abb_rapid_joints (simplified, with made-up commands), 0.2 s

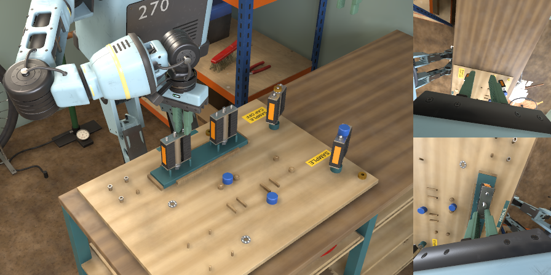R joints 81 43 -74 120 78 -98 138, 380 -169 986, 0 0 -100, -90 -44 0, 13. L joints 102 53 -64 104 96 -115 -37, 436 298 1176, 0 0 -100, 100 1 0, 32. Torso joints 499. Base. Camera 1187 -723 1762, -61 47 -64, 61 79 0
T_ROB_R: MoveAbsJ [81.2,42.6,-74.4,120.0,77.6,-98.3,138.1], v10, fine, tool0;
T_ROB_R: g_MoveTo 12.9;
T_ROB_L: MoveAbsJ [101.7,52.9,-64.3,103.9,96.5,-114.5,-36.7], v10, fine, tool0;
T_ROB_L: g_MoveTo 31.8;
Set_torso [499.1];
Set_base [0.0,0.0,0.0];

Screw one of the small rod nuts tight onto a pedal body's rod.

T_ROB_R: MoveAbsJ [81.2,42.5,-74.3,119.7,77.8,-98.3,137.8], v10, fine, tool0;
T_ROB_R: g_MoveTo 24.2;
Set_base [0.0,-0.1,0.0];
